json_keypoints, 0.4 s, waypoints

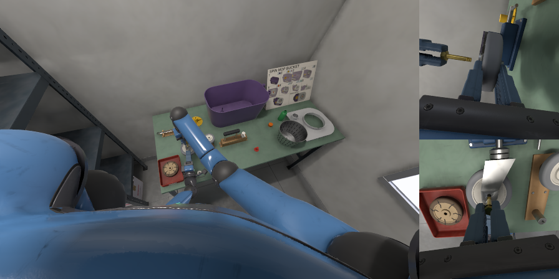R 468 231 165, 0 0 -100, 59 -81 0, 12. L 433 219 78, 94 34 0, -1 0 -100, 23. Base. Camera 97 15 853, 51 11 -85, 21 -98 0
{"right": {"points": [468.3, 231.5, 285.4, 459.2, 244.1, 165.3, 477.8, 218.2, 165.4]}, "left": {"points": [320.7, 178.1, 78.1, 433.4, 219.2, 56.0, 433.6, 219.0, 99.2]}, "base": [0.0, 0.0, 0.000]}

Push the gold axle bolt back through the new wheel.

{"right": {"points": [468.2, 231.5, 285.5, 462.6, 239.2, 165.4, 474.3, 223.0, 165.5]}, "left": {"points": [320.6, 178.0, 77.7, 433.4, 219.2, 44.4, 433.4, 218.8, 111.6]}, "base": [0.1, 0.0, 0.000]}
